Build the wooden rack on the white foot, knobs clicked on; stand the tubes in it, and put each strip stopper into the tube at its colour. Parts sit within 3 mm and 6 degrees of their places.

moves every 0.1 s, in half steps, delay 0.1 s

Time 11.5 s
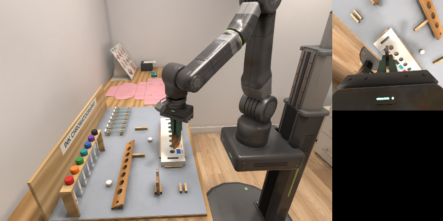C528 R505608405500600499420500560007e575494431

R492496584502536500500
R491496582502536502500
R493498581500536502500
R494498583500534500500
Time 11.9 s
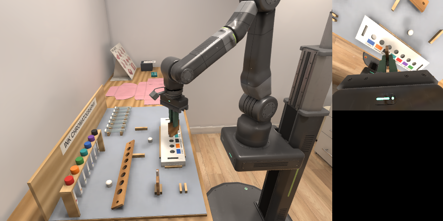C528 R504608423499600499439500580007e577494436

R492496584500534500500
R491496582502536500500
R493496581502536500500
R493496581500534500500
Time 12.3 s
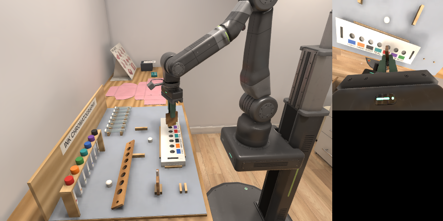C528 R502607442500600500463500593007e577493441

R493498581500534500500
R493500579502536500500
R492508571502532500500
R495518559502526500500
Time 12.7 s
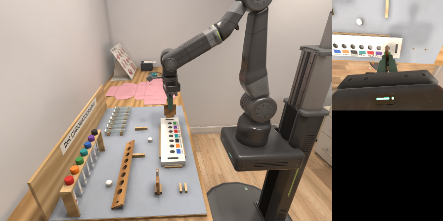C528 R500608459500600499489501599007e573494444

R496528537502516500500
R500530518500508500500
R501520506
R500506500500500502500
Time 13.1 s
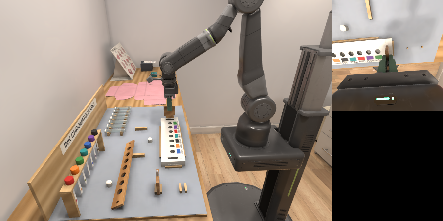C528 R500613465500600500497500600007e568495446

hold
hold
R502498500
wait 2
R502498498
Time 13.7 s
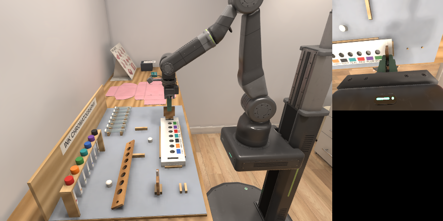C528 R500613465499600500497500600007e568495446

hold
hold
R502500500
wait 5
R502502500
R502506500
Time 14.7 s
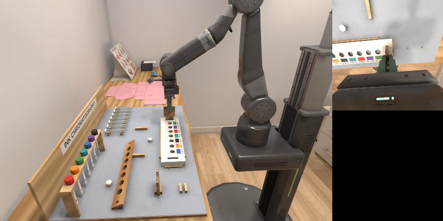C528 R500614464499600500497500600007e568495446

R500510500
R500512500
R502518500
R502520500
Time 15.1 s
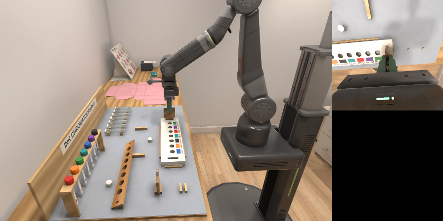C528 R500616464499600500497500600007e566496446

R502512500
hold
hold
R500500500500500498513
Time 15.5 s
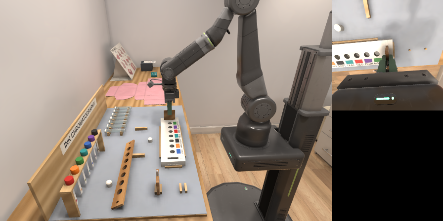C528 R500619464499600500497500600007e565496446

hold
R502500500500500500500
hold
hold
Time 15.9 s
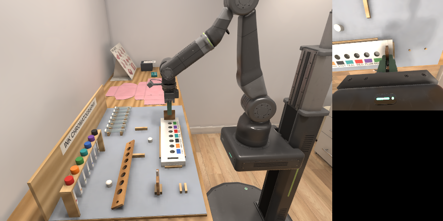C528 R500619464500600500497500600020e565496446

hold
R500486500
R500464500
R502438496500498500500
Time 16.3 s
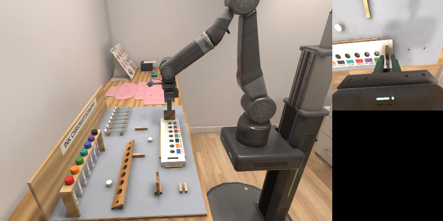C528 R500615465500600500497500600020e567496446

R501414490500496500500
R499412474500490500508
R498426452500480500500
R494450434500470500500
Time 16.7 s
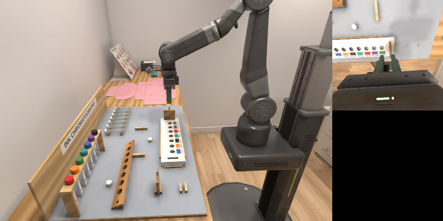C528 R499597459500600500488500599026e579493444

R493476420500466500500
R492494414500464500500
R492504414500462500500
R492508414500462500500
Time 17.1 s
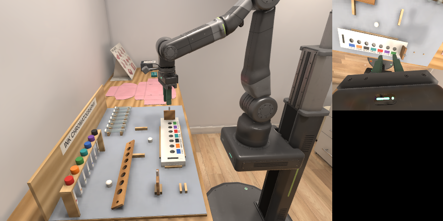C528 R497595440500600501461499592028e579493441

R492510414498462500500
R494510414498464500500
R494508414500464500500
R492506414500462500500
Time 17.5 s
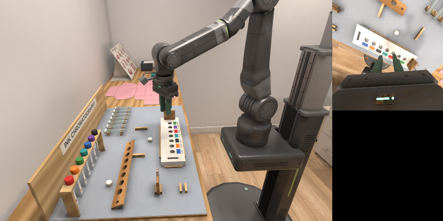C528 R496597421500600501437499577028e576494436

R492508414498462500500
R492508414498464500500
R494508414498464500500
R492508414498462500500
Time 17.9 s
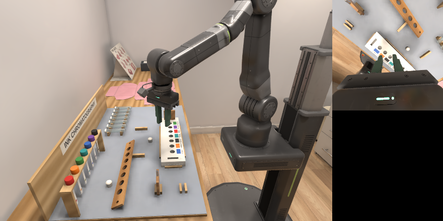C528 R494599401500600500417500556028e570496429

R492508416500462500500
R494508416500464500500
R494508416498464500500
R494508416498464500500
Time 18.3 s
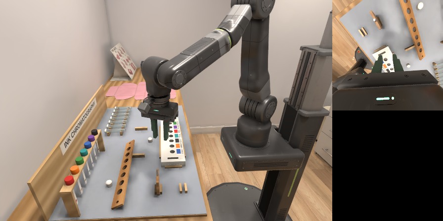C528 R492601382500600500405500530028e565499419

R494508416500462500500
R493512420500464500500
R494522428498468500500
R496530446498476500500
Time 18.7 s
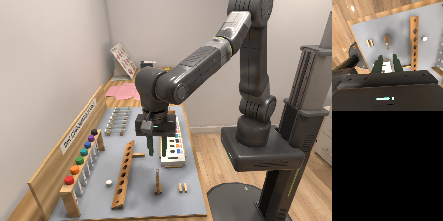C528 R490604364500600501400500503028e560505409

R499536472498488500500
R501528492498496500500
R502512500
hold
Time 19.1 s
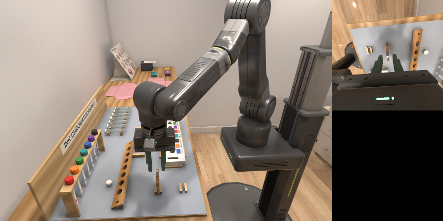C528 R489610360500600500400500497028e557507405

R502498502500500500500
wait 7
R500498504
hold
hold
hold
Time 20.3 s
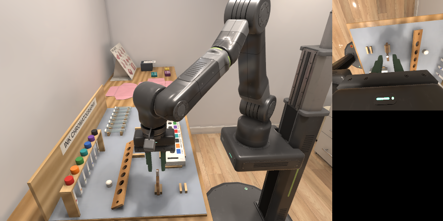C528 R489610360500600500400500497028e557507405

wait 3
R502512502
R502528502
R502538502
R502542504
R502534504
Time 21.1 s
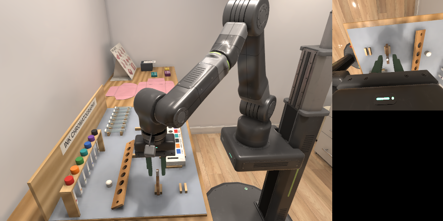C528 R489617360500600500400500497028e555509402

R502522502
R502512502
hold
hold
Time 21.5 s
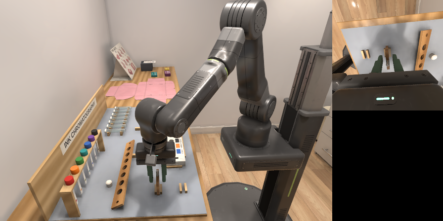C528 R489622360500600500400500497028e554510401

R502496502500500500472
R502498502
hold
hold
hold
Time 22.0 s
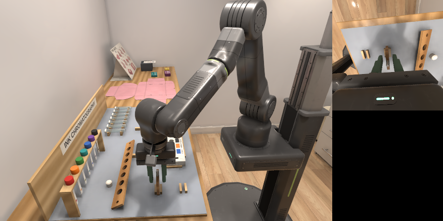C528 R489622360500600500400500497009e554510401

hold
hold
hold
R502476502
R502456504500502500500
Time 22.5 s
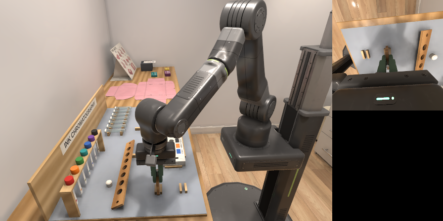C528 R489620360500600500400500497007e554510402

R503450508500508502500
R505454511500516502500
R508466519500524500500
R509480525500530500500
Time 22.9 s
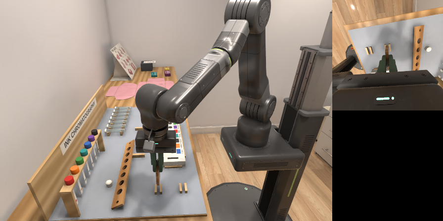C528 R490611362500600500400500508007e558506406

R511490527500534500500
R511494527500536500500
R511496527500536500500
R511496527500536500500
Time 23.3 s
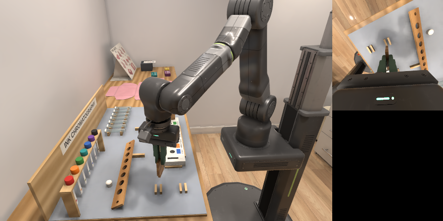C528 R493609368500600501406500535007e561504410

R511496527500536500500
R513496527500536500500
R511496527500536500500
R511496527500536500500
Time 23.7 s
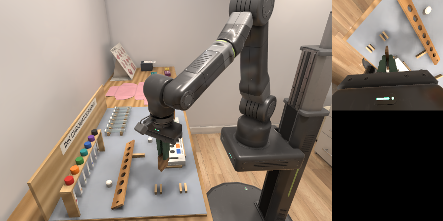C528 R495609373500600501420500560007e563502413

R511496527500536500500
R511496527500536500500
R511494527498534500500
R511496527500534500500
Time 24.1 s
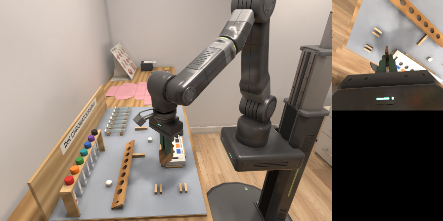C528 R497608379500600500439500579007e566500417

R511496527500536500500
R511496527500536500500
R511496529500536500500
R511496527500536500500
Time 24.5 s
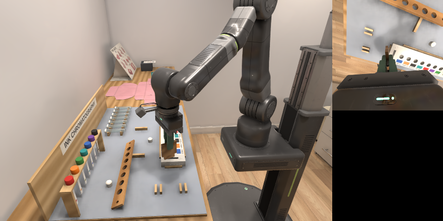C528 R499608385500600500464500593007e568498421

R511496527500536500500
R511498525500534500500
R511508523500530500500
R508518519500524502500
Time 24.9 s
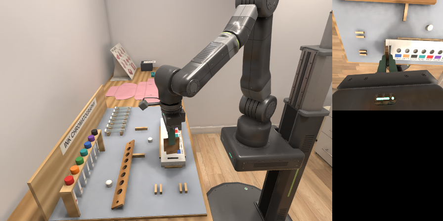C528 R501608390500600500489500599007e570497423

R505528511500516500500
R503530506500508500500
R502520504
hold
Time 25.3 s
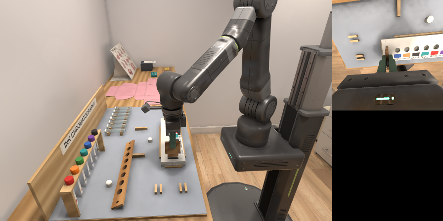C528 R502614392500600500497500600007e568498422

hold
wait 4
R500500500
R500504500
R502508502
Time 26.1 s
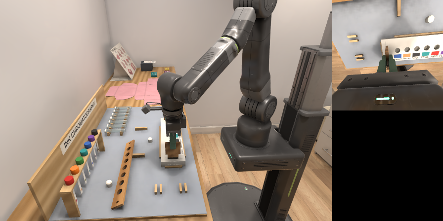C528 R502614392500600500497500600007e568498422

R502512502
R502516502
R502520502
R502514502
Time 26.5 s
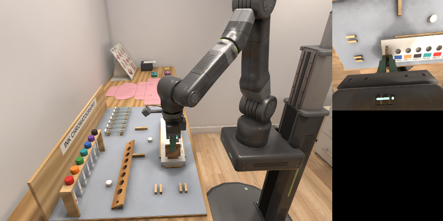C528 R502617392500600500497500600007e566499420

hold
hold
R500498502500500500513
hold
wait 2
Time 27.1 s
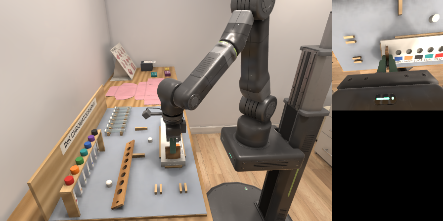C528 R502619392500600500497500600007e566499420

hold
hold
R502496502
R502476502
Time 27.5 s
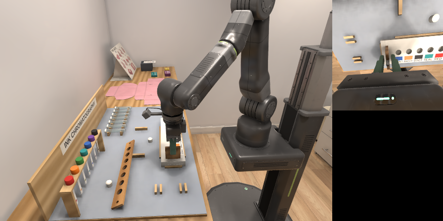C528 R502619392500600500497500600020e566499420

R500454500
R498444500498496500500
R492446499498490498525
R482462498498482496500
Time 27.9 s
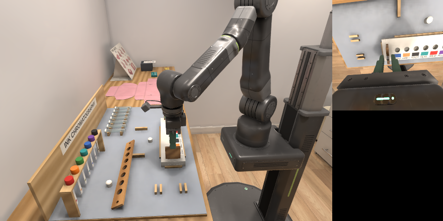C528 R502609391500600500494500600020e570497424

R471482495496474496500
R465500494495468494500
R463508492495464494500
R463512494495462494500
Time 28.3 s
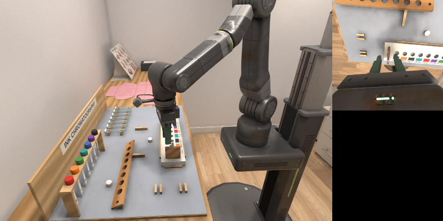C528 R495606390504600497473504596045e564499422

R463512494495462494500
R463512494495464494500
R463510494496464496500
R463510492494464497500
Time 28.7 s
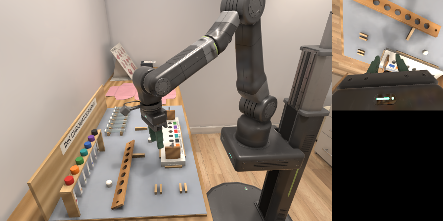C528 R486609388509599495447509584045e555503418

R463512492493464495500
R463512494495464494500
R465510496495462494500
R465510496495462494500
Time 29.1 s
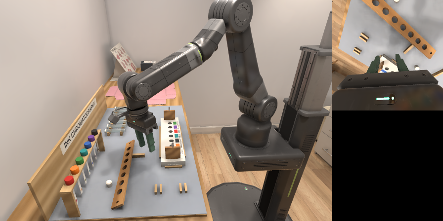C528 R478612387515599495426515566045e545509415

R463510494496464496500
R463510494496464496500
R465510494495464494500
R465512496493464495500
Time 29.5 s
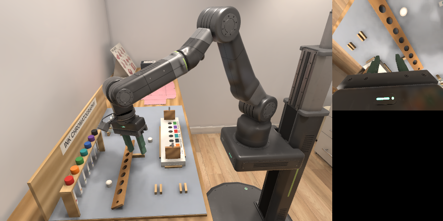C528 R469614385520598497411520541045e536517412

R463512496493464495500
R463510496495464494500
R465512496496464496500
R471520497496468496500
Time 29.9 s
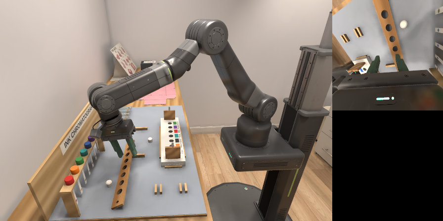C528 R461617384525597499404525514045e527525409

R482528498496474496500
R494534499498484498500
R502532500500492500500
R504520502
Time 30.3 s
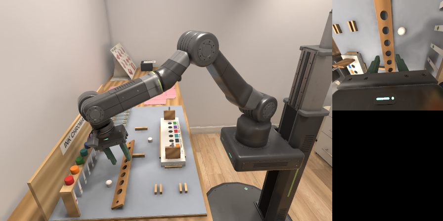C528 R457624383528596501404528497045e523531406

R504506502
hold
hold
hold
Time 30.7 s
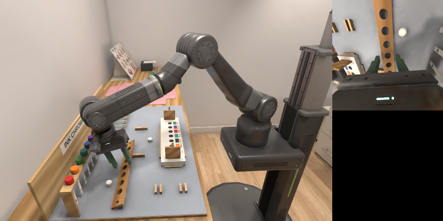C528 R457626383528596502404528497045e523531406

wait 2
R504510504
R508522503498500498500
R508524503
R506518501
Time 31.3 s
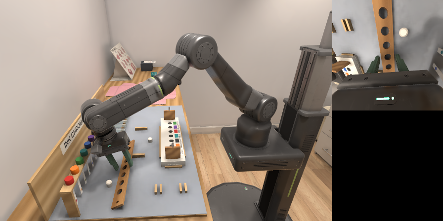C528 R458630383528596501404528496045e522532406

R504508502
hold
hold
R504500502500500500494
hold
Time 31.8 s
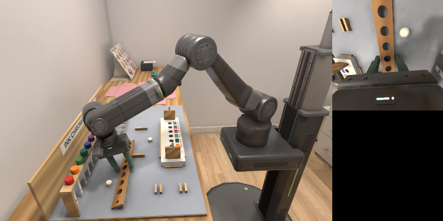C528 R459631383528596501404528496045e522532406

hold
hold
R502500502500500500494
hold
hold
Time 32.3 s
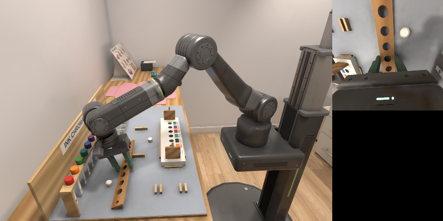C528 R459631383528596501404528496040e522532406

hold
R502486502
R502472502
R502466502
R500470502
R500482502
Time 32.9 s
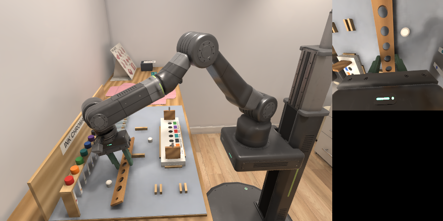C528 R459626383528596501404528496040e524530407

hold
hold
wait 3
R514492515500500504500
R528484529499500508500
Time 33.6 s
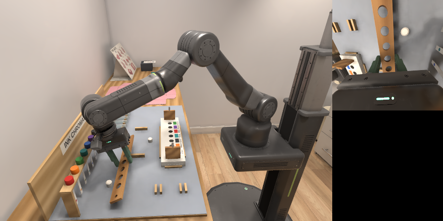C528 R459624384528596501404528496040e525528407

R544472547500500514500
R555466560500500518500
R560464564498500520500
R560464566500500520500
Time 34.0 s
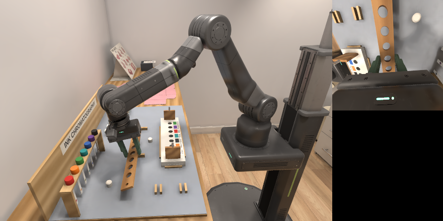C528 R469619394516599500401516496040e540512416

R562464567500500518500
R562464567500500518500
R562464567500500520500
R562462567500500520500
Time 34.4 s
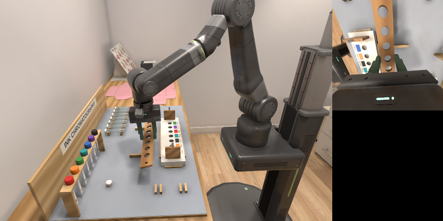C528 R482611409501600500400501496040e560499427

R562464565498500520500
R560468564498500520500
R553482556500500516500
R543496545501500512500
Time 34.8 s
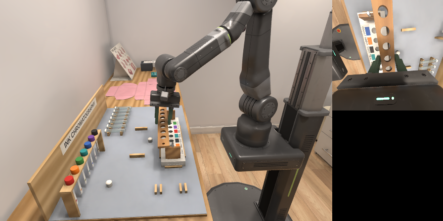C528 R496604423485599499401485496040e581493438

R525514527501502508500
R512522513500500504500
R502516504
hold
